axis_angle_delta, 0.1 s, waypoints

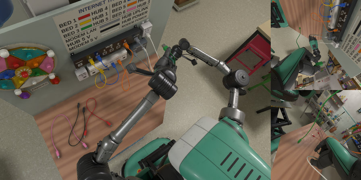R 501 -180 228, 5 13 -99, -22 97 12, 17, tips 15 24 125, 15 69 125, 7 43 74, -10 40 66, -22 39 60. L 461 -90 573, 58 -82 -1, 0 -1 100, 1, tips 16 -36 125, 16 -58 126, 7 -45 62, -10 -43 56, -22 -42 51. Base. Camera 237 261 1099, 28 -29 -92, -55 -83 9

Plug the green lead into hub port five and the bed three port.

right position: -2.6 6.0 -7.8; rotation: -0.41 0.88 -0.24 22.9; gripper: 1.7; thumb: 0.0 0.0 0.0; index: 0.0 0.0 0.0; middle: 0.0 0.1 0.0; ring: 0.0 0.0 0.0; little: 0.0 0.0 0.0
left position: 0.0 0.0 0.1; gripper: 0.0; thumb: 0.2 -1.4 -0.4; index: 0.2 1.4 -0.5; middle: 0.0 0.1 0.1; ring: 0.0 0.0 0.0; little: 0.0 0.0 0.0
base: 0.0 0.0 0.0
